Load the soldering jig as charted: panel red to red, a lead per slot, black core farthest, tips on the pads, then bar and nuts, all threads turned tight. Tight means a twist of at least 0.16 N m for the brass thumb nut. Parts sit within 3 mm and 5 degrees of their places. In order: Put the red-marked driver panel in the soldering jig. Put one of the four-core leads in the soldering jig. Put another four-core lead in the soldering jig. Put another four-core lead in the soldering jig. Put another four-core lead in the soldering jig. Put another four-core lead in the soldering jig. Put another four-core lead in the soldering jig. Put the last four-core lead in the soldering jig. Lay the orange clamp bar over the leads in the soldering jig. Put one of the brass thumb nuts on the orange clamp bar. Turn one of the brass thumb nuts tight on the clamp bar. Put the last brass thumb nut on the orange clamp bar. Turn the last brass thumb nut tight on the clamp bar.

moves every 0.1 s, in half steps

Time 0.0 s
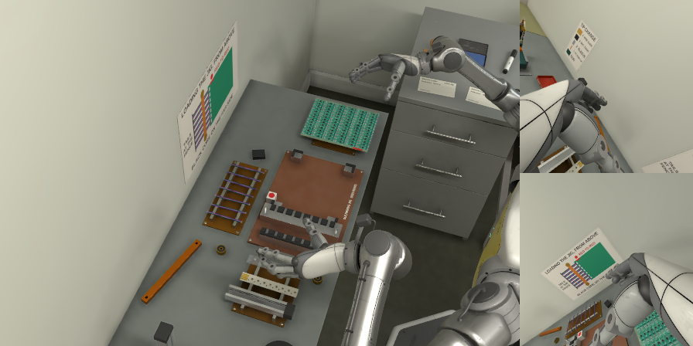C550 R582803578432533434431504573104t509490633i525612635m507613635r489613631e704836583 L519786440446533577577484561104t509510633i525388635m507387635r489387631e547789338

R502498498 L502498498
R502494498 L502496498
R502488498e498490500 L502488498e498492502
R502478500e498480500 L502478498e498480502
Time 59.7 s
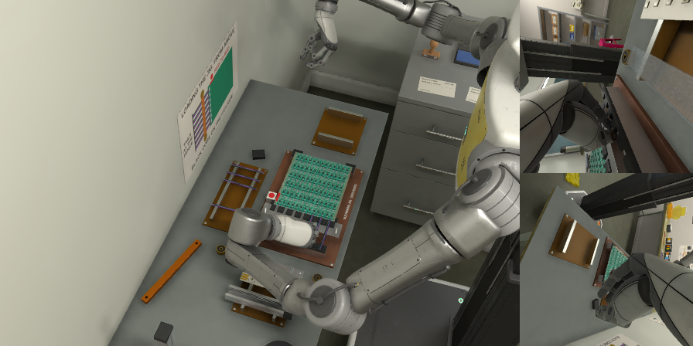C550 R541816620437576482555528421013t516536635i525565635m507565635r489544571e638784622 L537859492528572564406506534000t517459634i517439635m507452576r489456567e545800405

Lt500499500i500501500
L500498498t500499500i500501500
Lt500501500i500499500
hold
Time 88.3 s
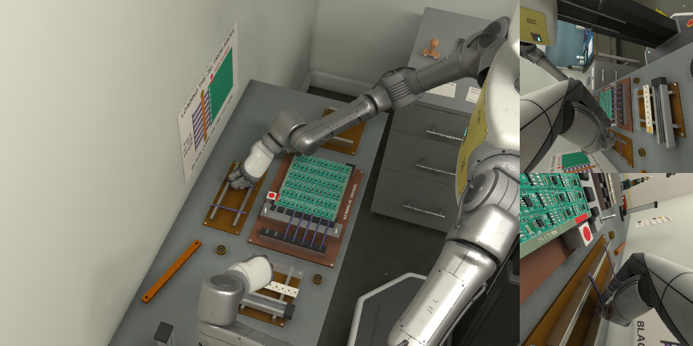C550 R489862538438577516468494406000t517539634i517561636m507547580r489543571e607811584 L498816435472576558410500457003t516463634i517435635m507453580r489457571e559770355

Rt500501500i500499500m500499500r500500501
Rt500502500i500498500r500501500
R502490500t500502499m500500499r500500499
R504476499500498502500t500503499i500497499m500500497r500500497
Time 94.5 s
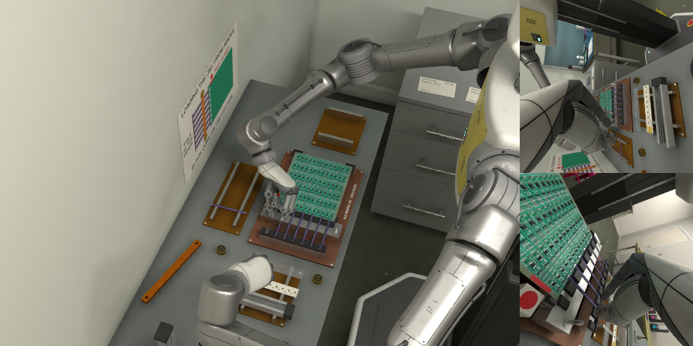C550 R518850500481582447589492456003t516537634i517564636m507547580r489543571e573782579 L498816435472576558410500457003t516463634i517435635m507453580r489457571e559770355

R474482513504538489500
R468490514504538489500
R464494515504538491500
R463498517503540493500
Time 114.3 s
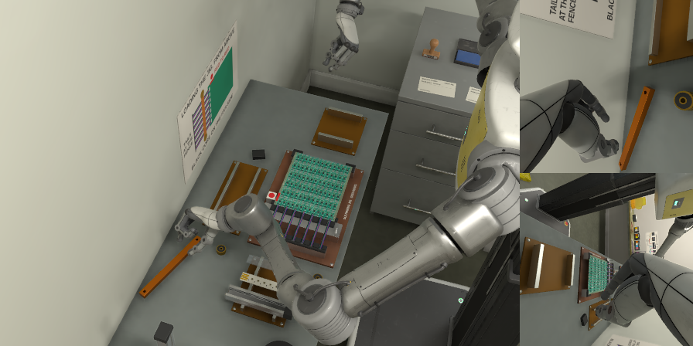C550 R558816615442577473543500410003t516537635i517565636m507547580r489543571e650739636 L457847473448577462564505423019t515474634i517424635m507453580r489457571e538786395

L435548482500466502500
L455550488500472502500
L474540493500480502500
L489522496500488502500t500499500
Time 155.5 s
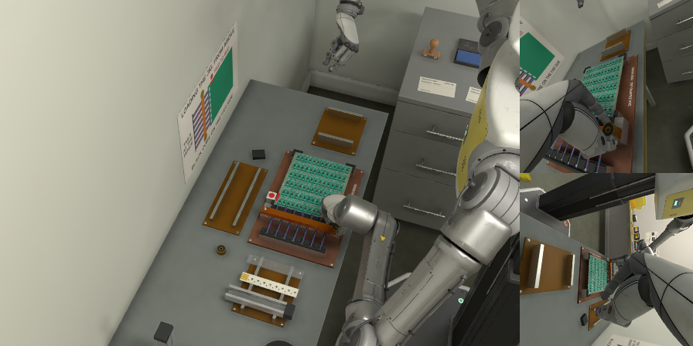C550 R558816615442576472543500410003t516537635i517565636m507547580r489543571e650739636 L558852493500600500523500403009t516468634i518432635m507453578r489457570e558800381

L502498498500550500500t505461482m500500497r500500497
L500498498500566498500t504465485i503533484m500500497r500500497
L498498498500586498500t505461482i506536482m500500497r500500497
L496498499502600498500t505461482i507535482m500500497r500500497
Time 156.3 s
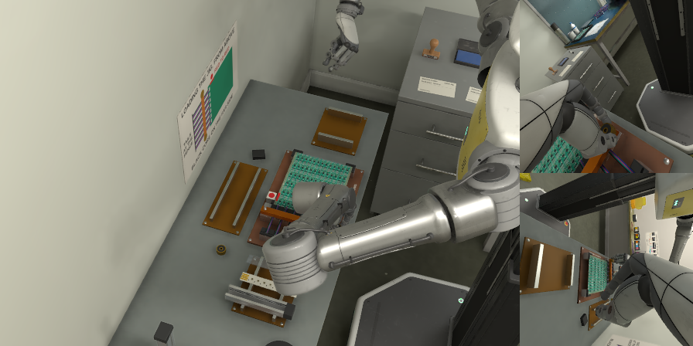C550 R558816615442577473543500410003t516537635i517565636m507547580r489543571e650739635 L558852492500600500424500435006t516466634i518434635m507453571r489456562e521754409

L497496505500606498500t504462481i506535481m500499498
L497496505500608498500t505462481m500499498r500499499
L499496506500608500500t505462482r500498499e499504612
L502496508500610502500t505462482
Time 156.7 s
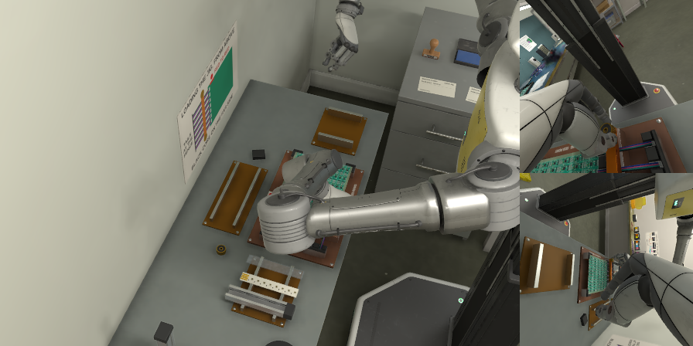C550 R557816615442577473543500410003t516537635i517565636m507547580r489543571e650739635 L558852492501600500400501505007t516465633i518434635m507452568r489455561e519753429

L503496507498610502500t505462482e510496612
L505498507498610500500t505462482e515494609
L507498505500610500500t505462482e518488602
L507498505500610500500t505462482
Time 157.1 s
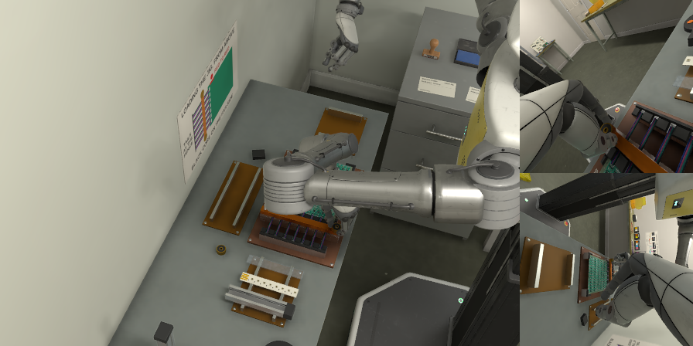C550 R558816615442577472543500410003t516537635i517565636m507547580r489543571e650739636 L557852492500600500432500573007t516466634i518434635m507452567r489453560e521751449

L509498504500610502500t505462482
L511496502500610502500t505462482e523482575
L510496500500610500500t505462482e524478571
L510498500500610500500t505462482
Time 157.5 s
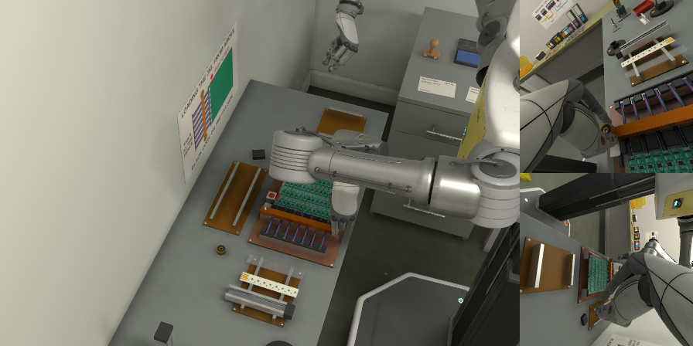C550 R558816615442577472543500410003t516537635i517565636m507547580r489543571e651739636 L557852493500600500514500599007t516466634i518434635m507452567r489453560e525747464

L510496498500610500500t505462482
L509496496500608500500t505462482
L509496496500590500500t505462482
L511498494500564500500t505462482
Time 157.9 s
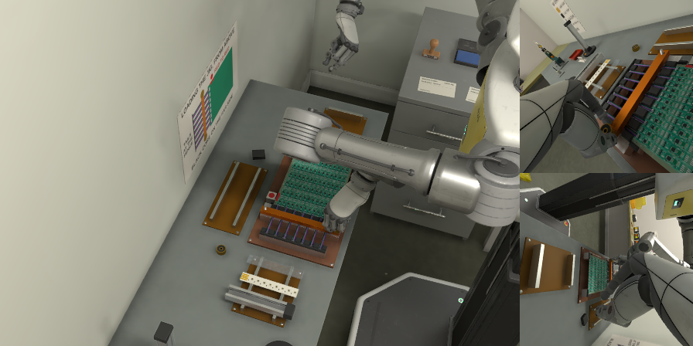C550 R558816615442577472543500410003t516537635i517565636m507547580r489543571e651739636 L557852494500600500576500565007t516465633i518434635m507452567r489453560e528742473

L511498492500538500500t505462482
L510498488500520500500t505463482
Lt504464482i505533482
Lt504465482
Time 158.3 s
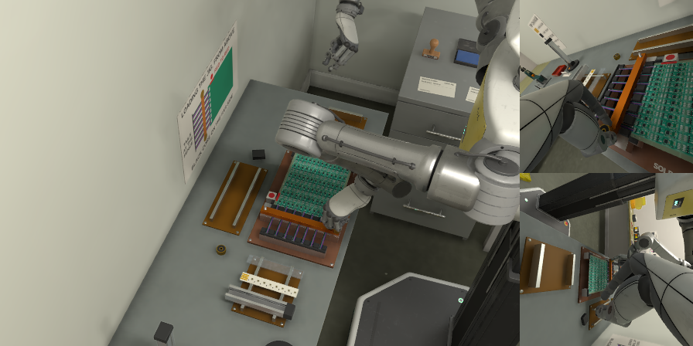C550 R558816615442577472543500410003t516537635i517565636m507547580r489543571e651739636 L557852495500600500586500551003t516463633i519437634m507452567r489453560e529741475

Lt504465483
Lt504465483
Lt503469486i504530485
Lt501485495i501514495
Lt500500499i499500500
L509498484t500500499i500499500
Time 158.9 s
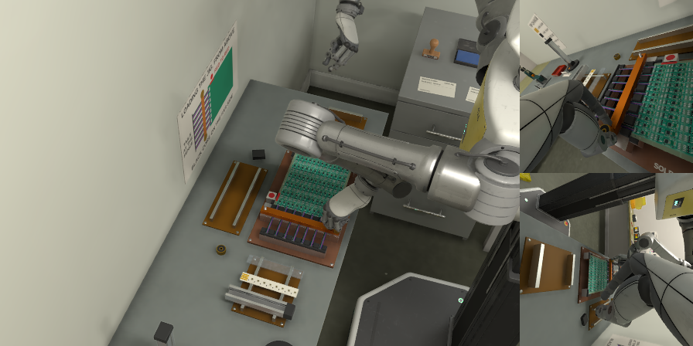C550 R558816615442577472543500410003t516537635i517565636m507547580r489543571e651739636 L557852495499600501586500551004t516464633i519436634m507452567r489453560e529741474

Lt500500499
Lt500498500i500501499
Lt500498500i500502499
Lt500502499i500498499m500501502r500501502
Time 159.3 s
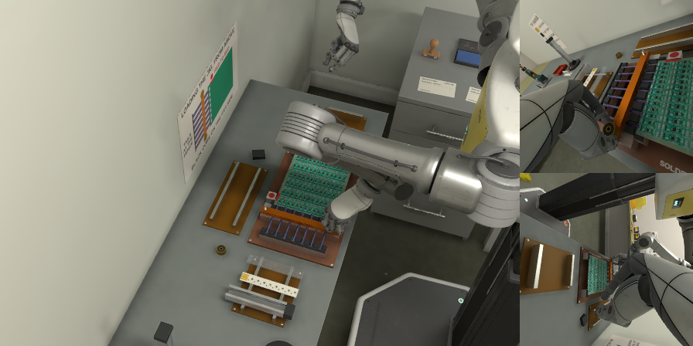C550 R558816614442576472543500410003t516537635i517565636m507547580r489543571e650739635 L558852493500600500586500551011t516468634i518431635m507452567r489453560e529741474

Lt499506500i499493500m500501506r500502505
Lt499507500i498491500m500502508r500501506
Lt499504501i498494501m499501508r500501506
Li499499501m499500506r500501505
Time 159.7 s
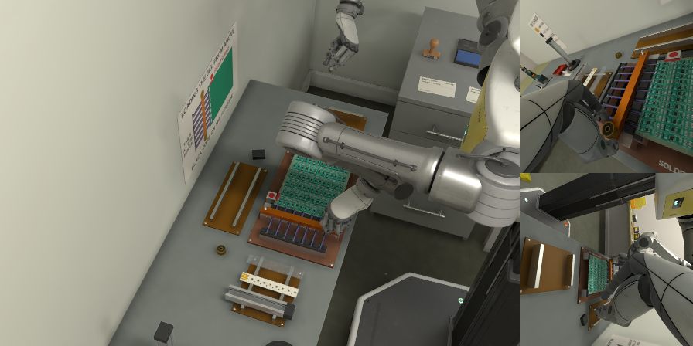C550 R558816615442576472543500410003t516537635i517565636m507547580r489543571e650739636 L558852493500600500586500551020t515474634i517423635m507454574r489455566e529741474

Li500502501m500499504r500502504
Lr500501503
hold
Lt500499500i499501500m500500501
L502498498t500497499i500504499
L502498498500498500500t500499500i500501500
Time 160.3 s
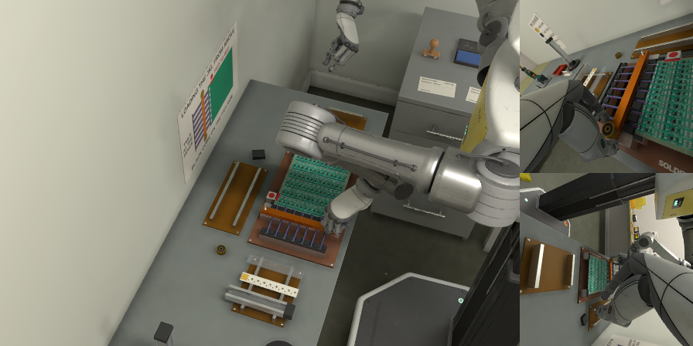C550 R558816615442577472543500410003t516537635i517565636m507547580r489543571e650739636 L558852493500600500586500550019t515474634i516424636m507453580r489456571e529741474

L502498498500490500500
L502498498500482500500
L502498498500468500500
L502500500500452500500
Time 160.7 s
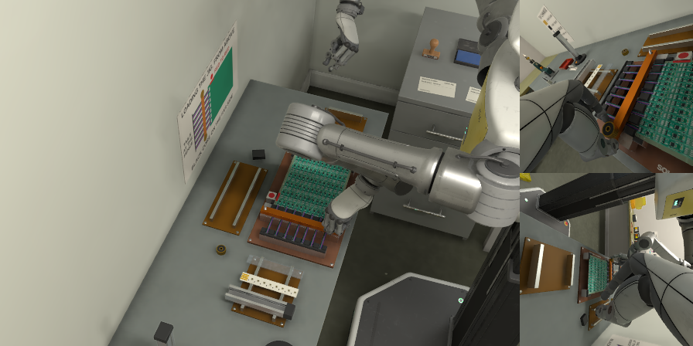C550 R558816615442576472543500410003t516537635i517565636m507547580r489543571e650739636 L558852493500600500581500558018t515473634i517425636m507453580r489456571e529742473

L502500498500430500500
L500498498500412500500
L500498498500400500500
L502500498500398500500
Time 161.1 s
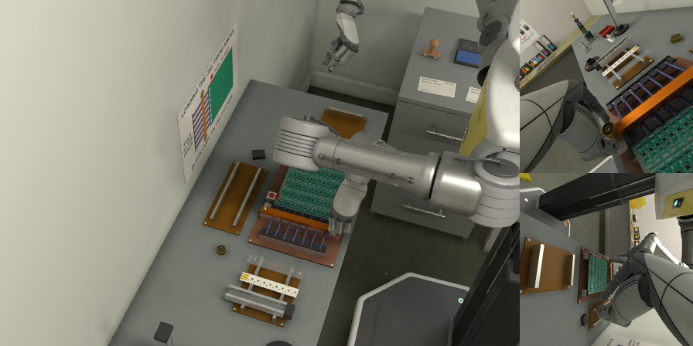C550 R558816615442576472543500410003t516537635i517565636m507547580r489543571e650739636 L558852493500600500531500595018t515473634i517425636m507453580r489456571e526746467

L502500498500408500500
L500498498500422500500
L500498498500450500500
L502500498502478498500
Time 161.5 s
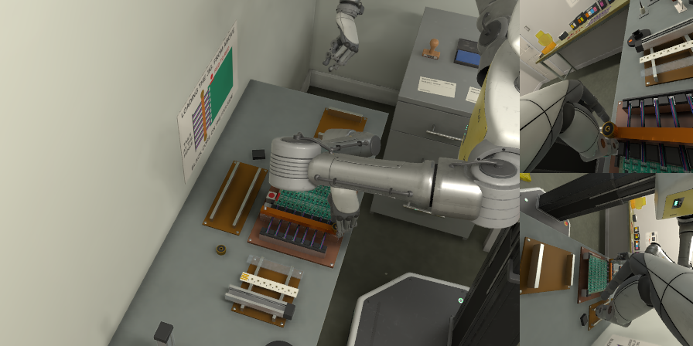C550 R558816615442577472543500410003t516537635i517565636m507547580r489543571e650739636 L558852493499600500476500597018t515473634i517425636m507453580r489456571e523750459

hold
hold
Li500502500
Lt501496500i500505500
Li500506500
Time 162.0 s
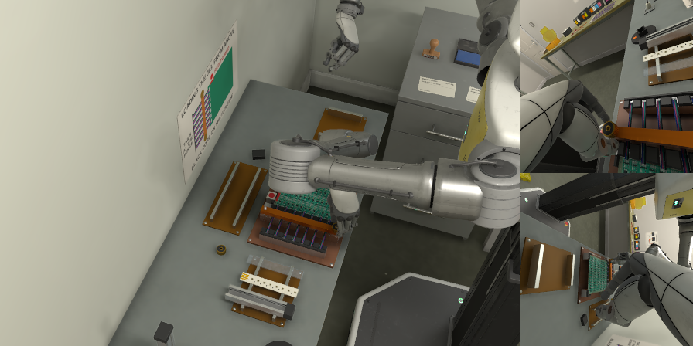C550 R558816615442577472543500410003t516537635i517565636m507547580r489543571e650739636 L558852493500600500474500596017t515473634i517427636m507453580r489456571e523750458

L502498498500502502500t501496500i500506500
Lt501496500
L502498500500502500500i500501499
L502498500500504500500t500499500
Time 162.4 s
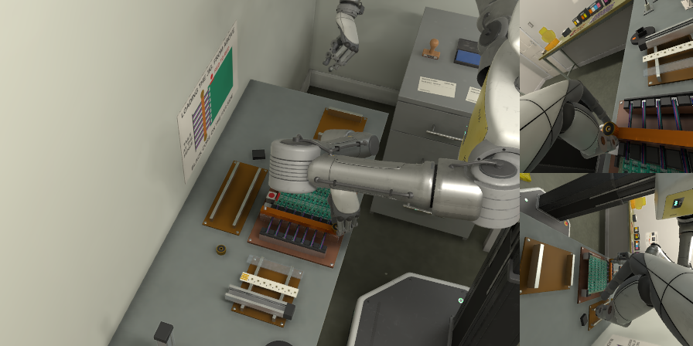C550 R558816615442576472543500410003t516537635i517565636m507547580r489543571e650739636 L558852493500600500475500597011t515468634i517430636m507453580r489456571e523750458

L502498498500506500500t501487496i503519494m500500499r500500499
L502498498500512500500t503472489i506533487m500500496r500500497
L500498498500522500500t505462482i508542479
L500498500500542500500t504462482m500500496r500500497
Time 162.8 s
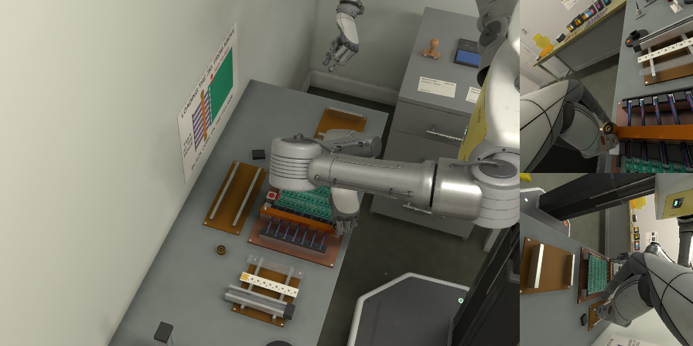C550 R558816615442577472543500410003t516537635i517565636m507547580r489543571e650739636 L558852493500600500484500599007t516466634i516432635m507453577r489456569e524749460

L502498500500556500500t504463482m500500497r500500497
L502498498500550500500t504464482m500500497r500500497
L501498496502536502500t504464483m500500497r500500497
L501498496502520502500t504465483m500500497r500499497
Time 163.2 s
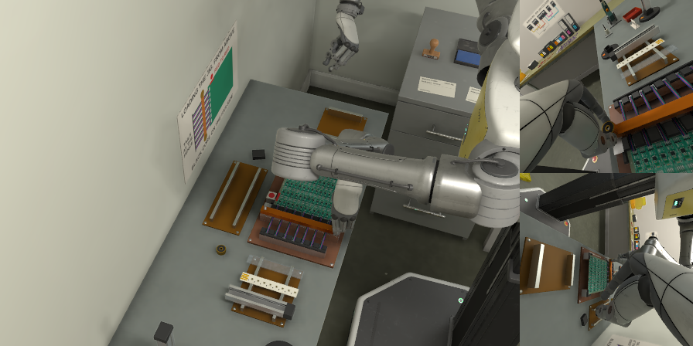C550 R558816615442576472543500410003t516537635i517565636m507547580r489543571e650739636 L558852493500600500516500599007t516465633i516431636m507453573r489456565e525748464

L501498496500510500500t504465483m500500497r500499497
Lt504464483i509542478m500500497r500499497
Lt504464483i509543478m500500497r500499498
Lt504464483m500499498
